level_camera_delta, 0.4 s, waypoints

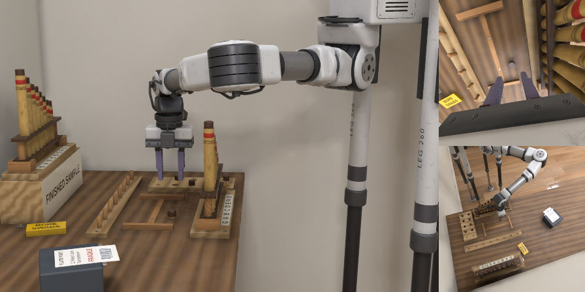R -120 443 1496, 0 100 0, 100 0 -6, 38. Base. Camera 1308, 0 24 97, 100 1 0

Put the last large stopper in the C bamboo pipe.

R500591499500500501500 B500500500
